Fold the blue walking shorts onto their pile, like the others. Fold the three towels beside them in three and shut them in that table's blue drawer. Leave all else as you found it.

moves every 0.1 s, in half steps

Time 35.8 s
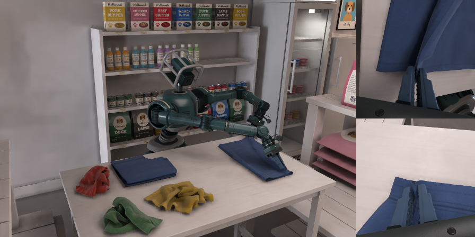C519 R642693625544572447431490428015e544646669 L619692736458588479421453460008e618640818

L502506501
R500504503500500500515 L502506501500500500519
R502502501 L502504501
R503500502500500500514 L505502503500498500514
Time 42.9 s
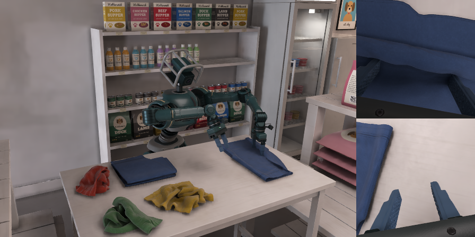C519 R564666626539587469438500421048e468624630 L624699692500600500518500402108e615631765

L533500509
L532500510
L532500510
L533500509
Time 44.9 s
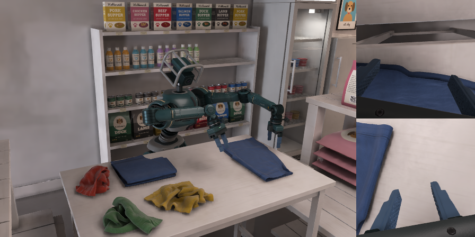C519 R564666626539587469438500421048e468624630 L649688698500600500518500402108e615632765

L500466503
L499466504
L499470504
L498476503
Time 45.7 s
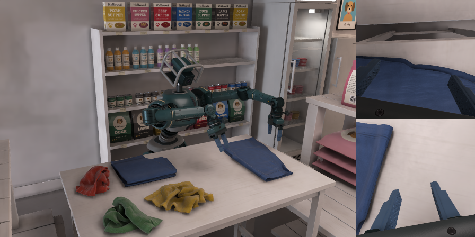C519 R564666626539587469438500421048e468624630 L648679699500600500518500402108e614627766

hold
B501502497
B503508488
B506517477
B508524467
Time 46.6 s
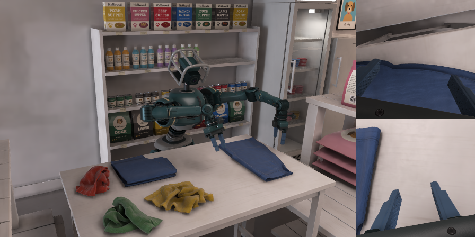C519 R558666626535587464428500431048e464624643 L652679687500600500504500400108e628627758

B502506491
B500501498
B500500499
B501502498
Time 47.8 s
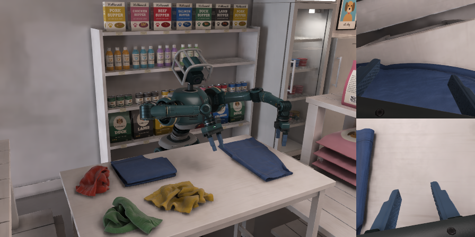C519 R556666626532587462424500435048e463624649 L653679681500600500498500400108e633627754

B503509488
B503510487
B503510486
B504510486
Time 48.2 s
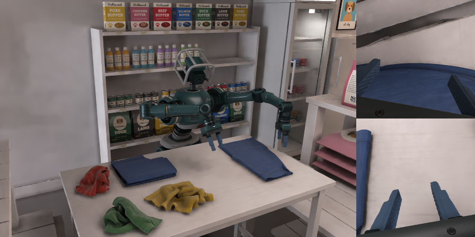C519 R554666627531587461421500438048e462624653 L654679678500600500494500400108e636627751

B504510486
B504510486
B503511485
B503511485
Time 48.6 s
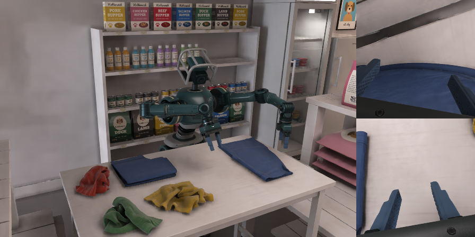C519 R553666627529587459419500442048e462624657 L654679674500600500490500400108e640627748

B503511485
B504510486
B504510486
B503509487
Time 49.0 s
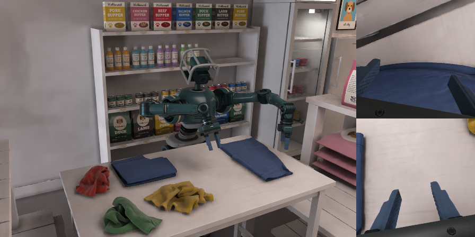C519 R551666627527587458416500445048e461624661 L655679670500600500486500401108e643627744

B503509487
B503509488
B503509489
B502508490
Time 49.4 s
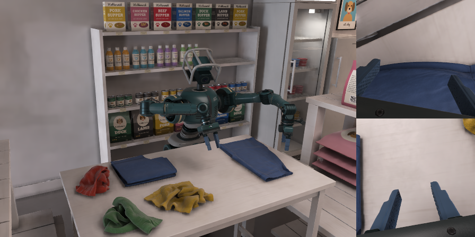C519 R550666628526587457415500448048e461624664 L655679667500600500483500402108e646627741

B502507490
B502506491
B502505492
B502504494
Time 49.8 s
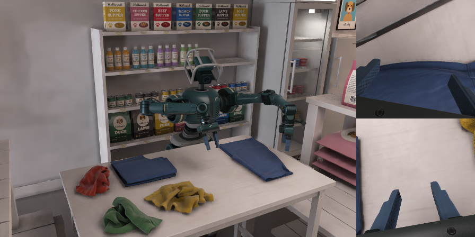C519 R549666628525587456413500450048e461624667 L655679664500600500480500402108e648627739

B501504495
B501503496
B501502497
hold
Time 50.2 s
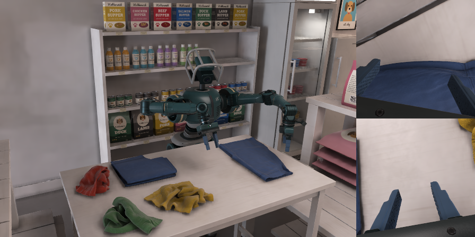C519 R548666628524587456413500451048e461624668 L655679663500600499479500402108e649627738

hold
hold
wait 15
R506500499 L498500499498504499500
R510500497500498500500 L498500496498508496500
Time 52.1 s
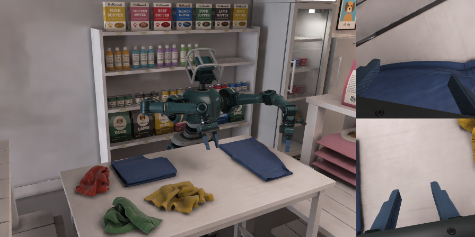C519 R548666628524587456413500452048e462624668 L654679663500600499478499403108e649627738

R517500497498496499500 L497500493498512496500
R522502496498496499500 L494500491496514495493
R528502495498496499500 L494500488496518492500
R532502493498494499500 L495500487494522491489
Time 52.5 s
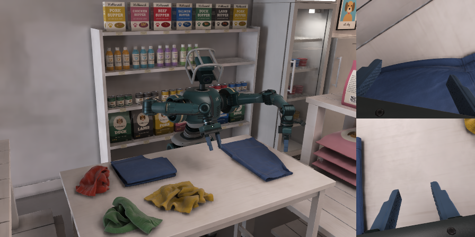C519 R553667627526586456414500449048e465623667 L654679661504600496468498405101e649627738

R533504492497494498500 L493502485494522491500
R533506492497494498500 L493500485494522491495
R533506492498494499500 L493500485494522491500
R533506492498494499500 L494500484494524491496
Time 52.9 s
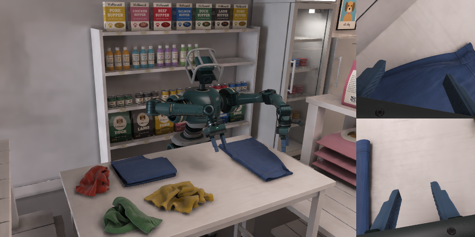C519 R560668625529585456416500445048e470623665 L652679658510599491453496412091e649626738

R535506493498494499500 L494502484494522491500
R535508493497494498500 L493502483494522491495
R535508493497494498500 L496502482494522491500
R535510493498494499500 L496500482494522491496
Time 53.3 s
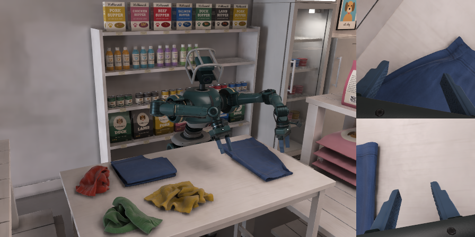C519 R567669623531584456419500442048e476623663 L651679654515598484439496421082e649626738

R536510491498494499500 L496502482494522491500
R536510491498494499500 L494502481494524491495
R536510491498496496500 L496502482494524491500
R537510492497496498500 L494502481494522491496
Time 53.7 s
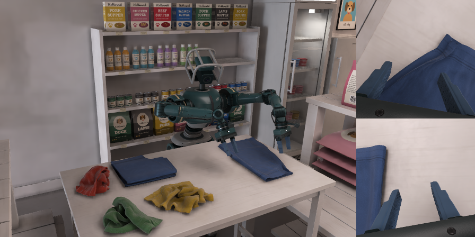C519 R575671621534583456421500439048e482624661 L650680651518596477426497433073e648626738

R539510491497494498500 L496502482494522491500
R539510491498494499500 L496502482493522493496
R537512490498494499500e534500497 L497502480491522491500
R537510492498492499500 L497504480493522493496
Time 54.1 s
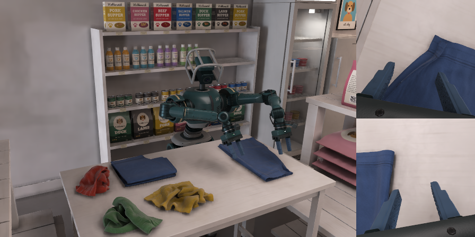C519 R583674619537582456424500435048e489625660 L649680647519593469416499445065e649627738

R537512492498492499500 L497504480492522494500
R539514491498492496500 L496504478488522496497
R540516489498492496500 L496506478488522496500
R541516490498492499497 L496510478488522496496
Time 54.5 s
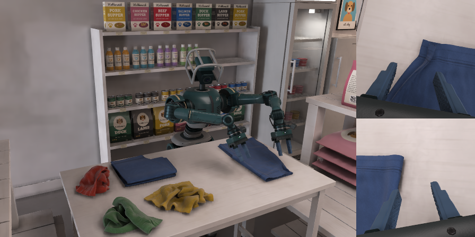C519 R591677617541581458428500431048e495627659 L648681642517590459409499460058e650629739

R541518490498492499500 L496512478490522497500
R541520490497492498500 L499512477490522497497
R540522489497492498500 L500510476488522496500
R543520489498492499500 L497514476488522496497
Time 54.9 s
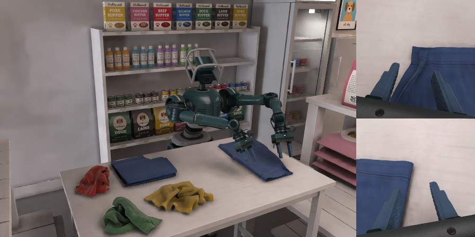C519 R599681615544580459432500427045e503631658 L647683637511586450403498475051e652633739

R544522490500492497500 L500514476488522496500
R543522491500492497500 L500514476490522497497
R537522490498494499500 L499512477491518496500
R534518490498494499500 L497512480491516496500
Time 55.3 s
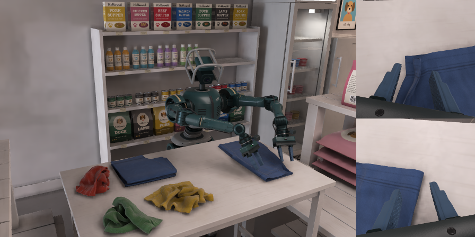C519 R608685613547580461436500423045e512635659 L647686632505581442401499490045e652637739

R525514493498496499500 L499510484492512497500
R518510496498498499500 L501508488496510499500
R510504497498498499500
hold
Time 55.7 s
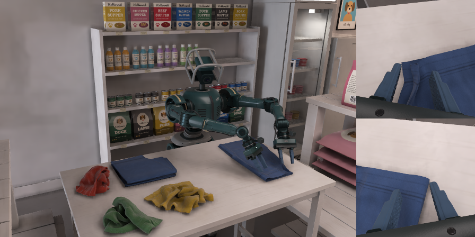C519 R612688612548579462438500422045e516638660 L647688630502579439400500497045e652640738

hold
R501502498 L500502497
R505506496 L497506493500500503500
R511512495 L497512488499500504500
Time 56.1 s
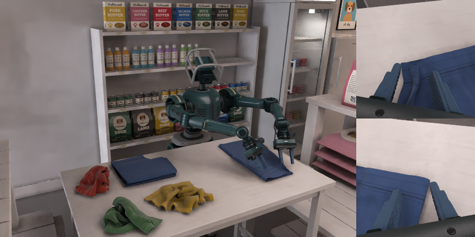C519 R613688611548579462438500422045e516638660 L647688629501579439400499497045e652640737

R513516492 L498518486499500504500
R513520492 L498520486500500507500
R512520494 L498520486500500507503
R509520494 L498520489499500504500e493528490
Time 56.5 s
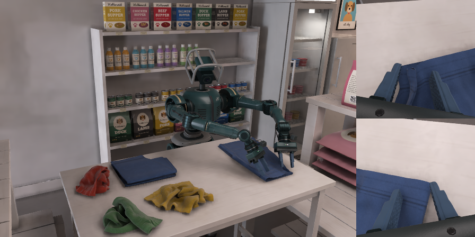C519 R615692610548579462438500421045e520641661 L646692626498579438400495497046e649644735

R507520493 L499520492499500504500
R506520495 L502518497
R505520496e506510502 L504512498e500526500
R504512498 Le500520500
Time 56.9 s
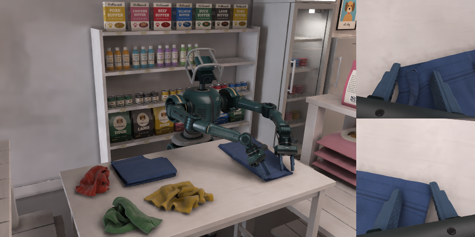C519 R617696609548579462438500421045e522644661 L646695625496578438400493497048e648649734

L502504501
L500498500
hold
hold
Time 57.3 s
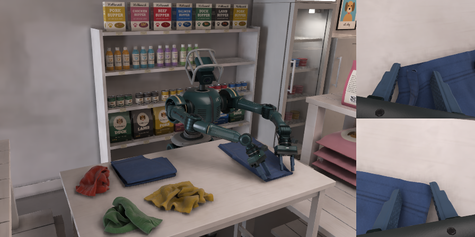C519 R617697608548579462438500421045e523644661 L646696625496579438400493497048e648650734

R500502500 L500502500500496500500
L500502500498492499500
L501502498500488497500
L501504498500484497500
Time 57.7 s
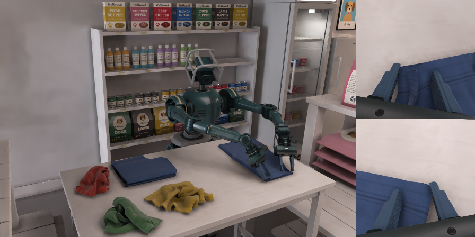C519 R617697608548579462438500422045e523644661 L647696625500578438401494492048e649649734

R500502500 L498504499501484498500
L498504499500484500500
L500502497500486500497
L501502498501490498500
